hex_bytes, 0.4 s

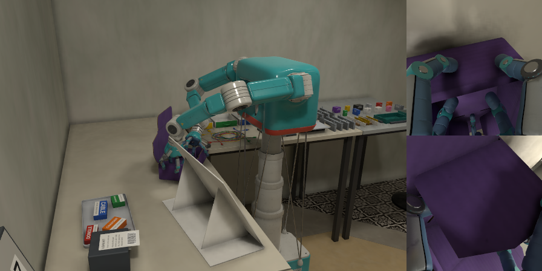R -81 677 1612, -29 55 -79, -18 -84 -52, 63, tips 0 -36 120, 96 0 109, 0 40 123, -89 0 114. L -138 650 1425, -13 95 28, -91 0 -41, 66, tips 0 41 124, 34 0 123, 0 -39 123, -29 0 123. Base. Camera 1538, 0 34 94, 100 1 0

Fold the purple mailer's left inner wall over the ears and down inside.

80080080080080080056280080080080080080080080080080080080082482C8147B38086F07E180083E80D800800800800800800800800800800800800
